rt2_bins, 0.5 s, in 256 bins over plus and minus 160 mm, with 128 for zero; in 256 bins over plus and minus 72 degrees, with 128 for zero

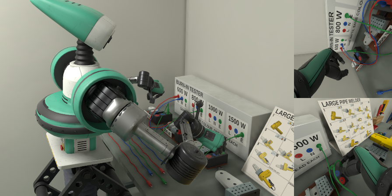R 530 -128 900, 51 34 -79, 53 -85 -3, 2, tips 14 34 124, 16 58 126, 7 44 68, -10 42 60, -22 40 54. L 447 343 982, 0 71 -70, -100 -1 -1, 11, tips 16 -29 124, 15 -65 125, 6 -44 74, -10 -40 66, -22 -39 59. Base. Camera -229 -1110 1559, 38 86 -34, 91 -41 -2

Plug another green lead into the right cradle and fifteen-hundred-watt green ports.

0 155 148 126 133 129 128 255 128 129 127 128 128 128 128 128 128 128 128 128 128 128 128 128 128 128 128 128 128 228 128 128 128 128 128 128 128 128 128 128 128 128 128 128 128 128 128 128
